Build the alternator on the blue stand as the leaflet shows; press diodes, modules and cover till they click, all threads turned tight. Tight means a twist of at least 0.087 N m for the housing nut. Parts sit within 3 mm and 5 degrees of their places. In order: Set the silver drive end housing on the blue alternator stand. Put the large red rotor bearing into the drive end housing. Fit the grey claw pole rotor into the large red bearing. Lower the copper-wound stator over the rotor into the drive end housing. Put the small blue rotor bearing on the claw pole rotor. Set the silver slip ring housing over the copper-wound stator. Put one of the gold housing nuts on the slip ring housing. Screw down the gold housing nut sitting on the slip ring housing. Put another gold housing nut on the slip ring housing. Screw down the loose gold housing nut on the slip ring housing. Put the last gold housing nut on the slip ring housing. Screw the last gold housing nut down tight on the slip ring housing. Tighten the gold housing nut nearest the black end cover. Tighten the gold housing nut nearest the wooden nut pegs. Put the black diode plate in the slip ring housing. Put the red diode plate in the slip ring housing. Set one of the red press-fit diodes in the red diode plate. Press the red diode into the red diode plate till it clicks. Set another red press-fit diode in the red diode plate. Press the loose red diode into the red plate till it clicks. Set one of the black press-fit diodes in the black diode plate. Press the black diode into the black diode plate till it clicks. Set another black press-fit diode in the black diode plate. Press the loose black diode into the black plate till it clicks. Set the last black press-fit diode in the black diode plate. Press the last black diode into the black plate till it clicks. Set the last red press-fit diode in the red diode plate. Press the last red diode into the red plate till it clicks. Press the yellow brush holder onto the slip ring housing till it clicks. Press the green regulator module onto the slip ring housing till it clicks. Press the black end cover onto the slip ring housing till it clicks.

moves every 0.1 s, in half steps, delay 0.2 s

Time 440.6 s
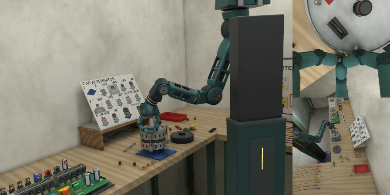C510 R500602587499600500589501455005t500484637i510506635m496502635e576561601

R494508508499554498500
R494508510499556498500m523487471
R497508511501544498500
R499508511501524498500
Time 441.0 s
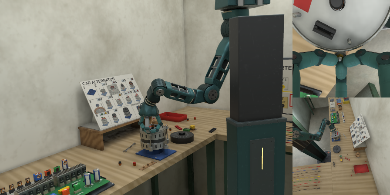C510 R499602587499600499566500425004t500484637i511506636m497502634e571558598

hold
hold
R501502510t500519485i477486478m516491482
R501496510499498498500t500507496i491494494m506496495
R503492510500472500500t500499500i499500500m499500500
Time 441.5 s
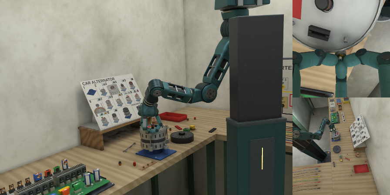C510 R499602587500600500559500419003t500485637i511507636m500500632e570557597

R503490510500444500500i501500500
R505490509500430500500t500497499i501501499m498501499
R504496507501428502500t500496500i502501499m498501499
R503504503501434502500t500496500i504502500m492505501
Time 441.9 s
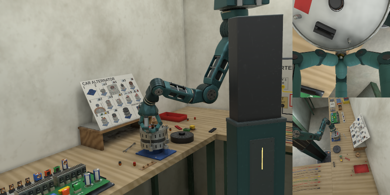C510 R499601587501600500580499439005t500484637i512507637m498501634e574560600

R500508500500446500500t500499500i502501500m489507503
R499512498500468500500t500501500m489506503
R501516502
Ri500500501
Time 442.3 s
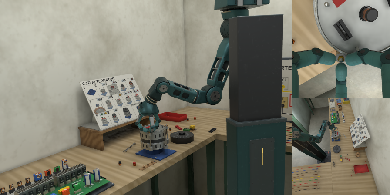C510 R500601588500600500598500480015t500481637i515509636m491505634e578562603

Ri501501502m498501501
Ri502501503
hold
R495508505t500503500i500500503m502499501
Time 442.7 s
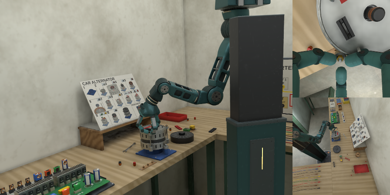C510 R501602587500600500598500482017t500482637i513508634m486508636e578562603

Rt500505500i498499502m504498500
Rt500505500
Rt500500499i497498502m505497500
Rt500499499i497498501m504497500
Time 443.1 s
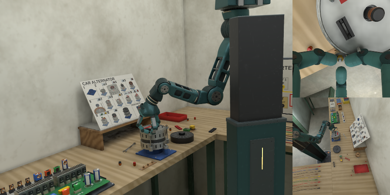C510 R501602587499600500598501481014t500484637i513507635m487507637e578562603

Ri497498501m504498500
Ri497498501m505497500
Ri501501501m505497500
Rt500505497i495497497m506497495
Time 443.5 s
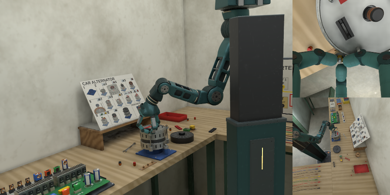C510 R501602587500600500598501481009t500484636i510506636m492505637e578562603

Rt500514490i484491486m515491483
R495508504499504498500t500512492i486492489m512493487
R492508502499528498500t500513492i485491488m512493488
R492508502498552501500i484491487m513493487
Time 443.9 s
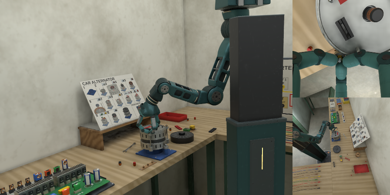C510 R501602587500600500598500481005t500484636i510506635m496502635e578562603

R493508504498566501500t500513492i483490487
R493508504499570498500t500514491i482490486m514492486
R493508504501570498500t500514490i482490485m515492485
R495508504502570499500t500514490i481489484m516491484
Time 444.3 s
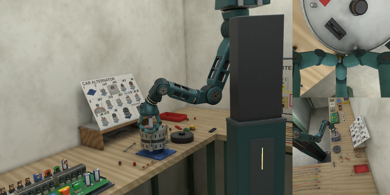C510 R500602587499600499585500447006t500485636i511506635m495503635e574560600

R495508505502572499500i480489483m517491483
R498508507501568498500t500515489i479488481m517491483
R500508508501544498500
Rt500516489i477487479m516491483
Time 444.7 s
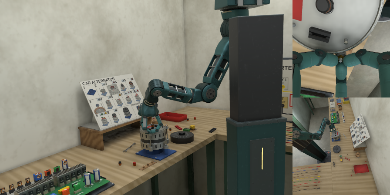C510 R499602587500600500548500413005t500485636i512507636m496502635e567555596

R504508507500506500500t500516488i476487477m516491483
Ri476487476m517491482
Rt500517487i475486475m517491481
R505506509t500513490i480489482m514493486
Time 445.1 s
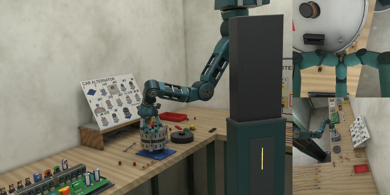C510 R498602587499600500538500407005t500486636i512507637m497502634e566555595

R504502507t500505497i492496495m505497496
R504496507499496498500t500499500i500500501m499500500
R506492507500462500500t500498500i501501500m499501500
R508488506502426499500t500497500i502501500m498501500
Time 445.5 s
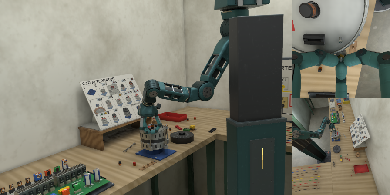C510 R498602587500600500538500408005t500485636i512507637m497502635e566555595

R508492508514408498500t500497500i503501499m498501500
R505498509524404498500t500497500i503502500m493504501
R501504504518412499500t500499500i502501500m490506501
R500508500506428500500t500501500m489506501
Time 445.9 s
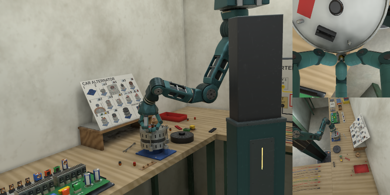C510 R500600589500600506581504442010t500483636i514508637m495503635e574560599

R501514502502458499500t500501500
R500516506500486500500m498501501
R498516507
hold
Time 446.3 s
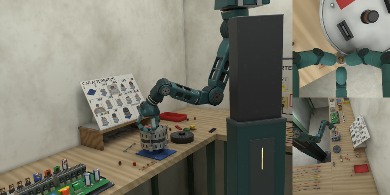C510 R500601588496599512598506482018t500483636i514508635m485509635e579562601

hold
Rt500505500i498499502m504498500
Ri498499502
R496514507m504498500
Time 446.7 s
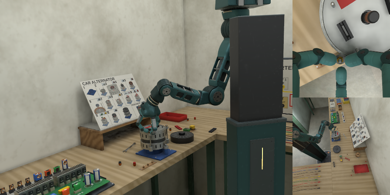C510 R500601588496599512598506482017t500483636i514508634m486508636e579562601

Rt500499500i498499502m504498500
Ri498499502m504498500
Ri498499502m504498500
Ri498499502m504498500
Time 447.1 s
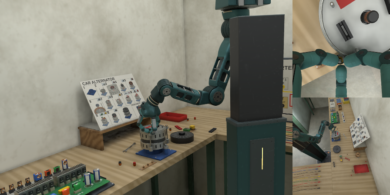C510 R500601589496599512598506482010t500485637i512507634m490506636e579562601

Ri498499502m504498500
R493514504i498499502m500500499
Ri497498501m500500499
hold
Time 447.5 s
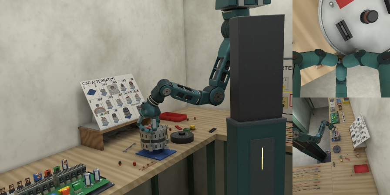C510 R500602588496599512598506482006t500485636i510505635m493504637e579562601

Ri497498501
Ri497498501
hold
Ri496498500
hold
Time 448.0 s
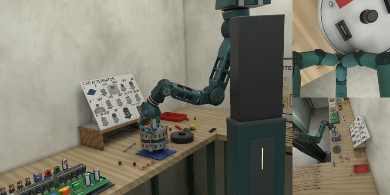C510 R501602589496599512598506481006t500484636i508505637m492504636e579562601

hold
Rt500509494i489494491m511494491
Rt500518487i479488479m521488479
Rt500524479i473484466m528484466
R491514505498508501500
R491514505498526501500
R491512506498540499500m527484467
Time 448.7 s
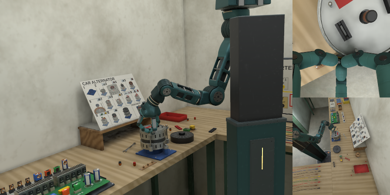C510 R501602589496599512598507479006t500485636i508505636m493504636e579562601

R493512506499546498500t500523480
R495512505499546498500
R495512505499546498500
R496512507499548498500
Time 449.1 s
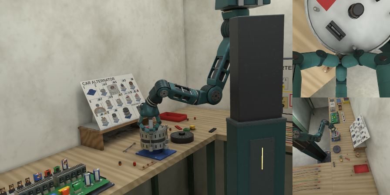C510 R500602588499599512587507451005t500487636i509505636m492504636e575560598

R498512507501548498500
R498512507501550498500
R498512509501550498500
R498512509502550499500
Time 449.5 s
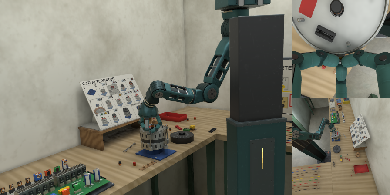C510 R500602588504599511566506425005t500487636i509505636m492504636e569556595

R498512509502550499500
R500512508499540498500
R500512508499524498500
hold
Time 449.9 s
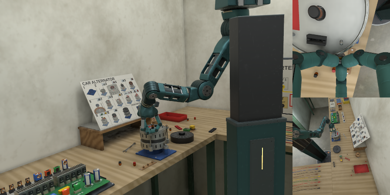C510 R500602588507599509541506409005t500487636i509505636m492504636e563552593

hold
R500504508t500517487i476487476m523488477
R500498508501498498500t500506496i490495493m509495493
R500494508502464499500t500499500i499500500m501500500
R502492506498428501500i501501500m499501500
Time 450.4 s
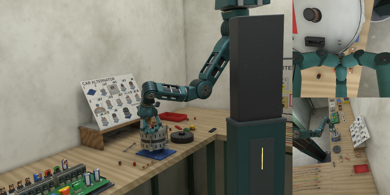C510 R500602588507599509539505408005t500487636i509505637m492504636e563552593

R502492501486410504500t500497500m498501500
R503496495476406504500t500496500i502501499m498501499
R503502495482412503500t500495500i506503500m493504500
R501508498492428502500t500498500i505503500
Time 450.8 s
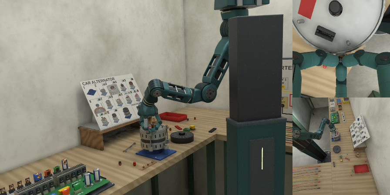C510 R500601588502600505581501442007t500485636i509505637m491505636e574560599

R501512498498458501500
R502514499
R501512502500498500500
Ri502501501
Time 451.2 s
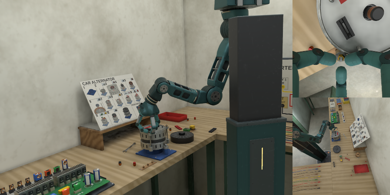C510 R500602587500600500598500482018t500482636i514508636m485508636e578562603

hold
R499508502
Rt500503500i500500502m502499500
Rt500505500i498499502m504498500
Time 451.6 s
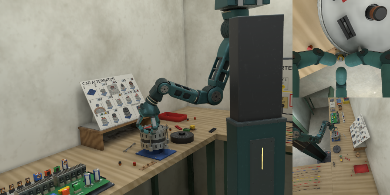C510 R500602587500600500598500482017t500482636i513508635m485509636e578562603

hold
Rt500504501i498499502m504497500
Rt500499500i501501501m504497500
Rm504497500
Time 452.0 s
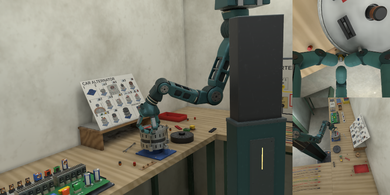C510 R500602587500600500598500482012t500485637i512507635m488507637e578562603

Rm504497500
Rm505497500
Rt500505497i497498498m505497496
Rt500514491i485491489m515491485
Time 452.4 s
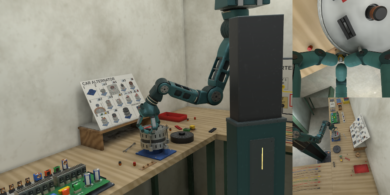C510 R500602587500600500598500482009t500484637i513507635m493504637e578562603

Rt500521483i476486477m522487472
Rt500523480i474485473m522487472
R499506502500506500500
R497508503499528498500t500524479m519489477
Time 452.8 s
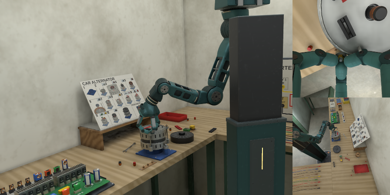C510 R501602587500600500598500482004t500485637i512507634m498501632e579562603

R494508502499554498500
R495508504499566498500
R495508505499570498500
R496508507501570496500i474485473m517490479
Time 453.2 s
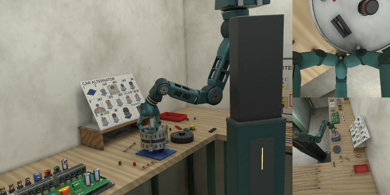C510 R500602586499600500591501457003t500486637i512507634m500500631e576561600

R496508509501570496500
R499504511501572498500t500523480i474485476m520489477
R501504510502568499500t500522481i475485477m519489478
R503504512502544499500t500499501i499499504m495503506
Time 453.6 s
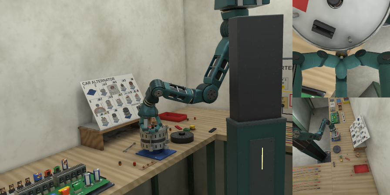C510 R498602586500600499559500419000t500489635i510506632m501499630e568556596

Ri499499504
hold
Ri498499502
R505506509i500500502m489507504
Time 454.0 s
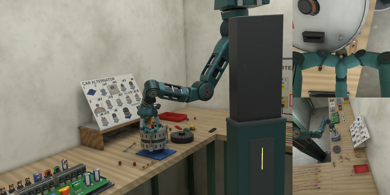C510 R498602586499600500537500407001t500487637i511506635m500500633e566554595

R504502507t500496500i504502500m484509504
R504496505501498498500t500495500m485509503
R505492505499464498500t500495500i504503500m492504501
R506490500500426500500t500496500i502501500m498501500
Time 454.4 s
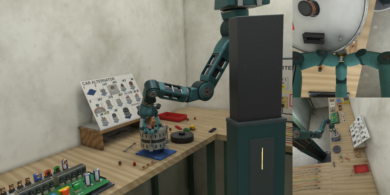C510 R498602587500600500538500407011t500486636i513507637m489506636e566554595

R509492502501408502500t500499500
R507496504500404500500t500501500
R505502505500412500500
R503508503501424502500
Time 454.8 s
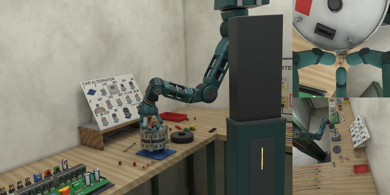C510 R500600587500600500580500440020t500481636i515509637m485509637e574560600

R501512502500454500500
R501514502500484500500
Ri500500501
R497512505i500500501
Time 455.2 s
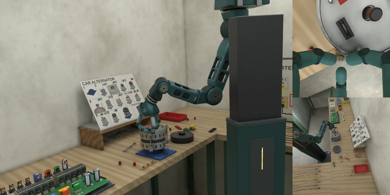C510 R501601587500600500598500482019t500482637i515509636m485509637e578562603

hold
R495510505i501500503
Rt500502500i500500503m502499500
Rt500505500i498499502m505497500
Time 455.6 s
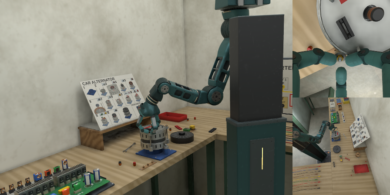C510 R501602587500600500598500482018t500482637i514508635m485509637e578562603

Ri497498502
Rt500500499m505497500
Rt500499499i497498501m505497500
Ri496498500m505497499
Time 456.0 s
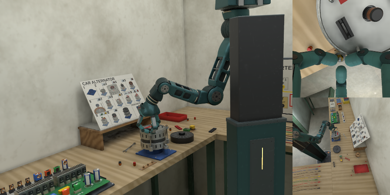C510 R501601587499600500598501481013t500485637i513508636m489506637e578562603

Ri496498500m505497499
R495510504t500503499i497498499m504498497
Rt500513492i486492488m514492486
Rt500521484i477487476m522487474
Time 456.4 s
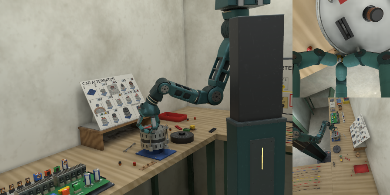C510 R501602588500600501598500481007t500483636i510506636m494503636e579562603

R494510502499502498500t500524480i474485470m524486470
R494510502498524499500
R492510502498552499500
R493508504499566498500
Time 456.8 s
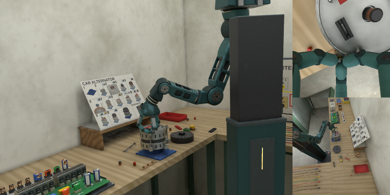C510 R501602587500600501598500479005t500484636i510506635m496502635e578562602

R493510506501570498500
R496508507499572498500
R496508509499572498500m520488473
R499508511501572498500
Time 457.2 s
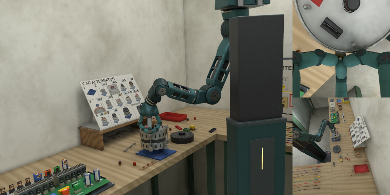C510 R500602587499600500578501438003t500485636i511507635m499500633e573559599

R501508512501568498500
R505508511501546498500t500521480i471483469m519489475
R506504515501520498500t500522482i471483471m520489477
hold
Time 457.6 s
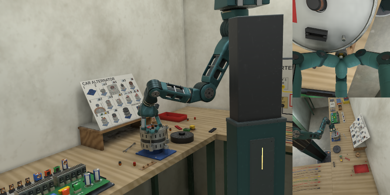C510 R498603586499600500541500409000t500488634i510506634m502499630e567555595

Rt500503502i498499503m494503507
Rt500499502i501500502m487507506
R508500514t500495501i505503502m483510505
R508496512501500498500t500495500
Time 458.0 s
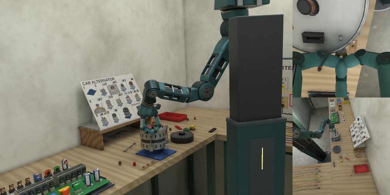C510 R498602586499600499538500407000t500488636i510506636m501499632e566555595

R509492510499466498500t500495500
R507490504502426499500m497502501
R505492505512408499500t500497500
R505496505524404498500t500499500
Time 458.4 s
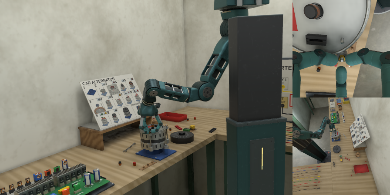C510 R499601588501600499554499416018t500483636i515509637m485508636e570557597

R503504503520412499500t500501500
R501510502508426500500t500501500
R499512504501454502500
R500514506500482500500
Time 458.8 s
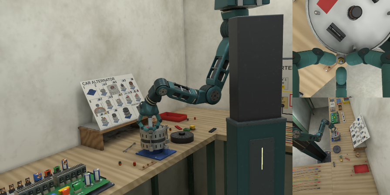C510 R500601589498599512595506468019t500482636i515509637m485509637e578562600

R498516507
hold
hold
Rt500502500i501501503m502499500
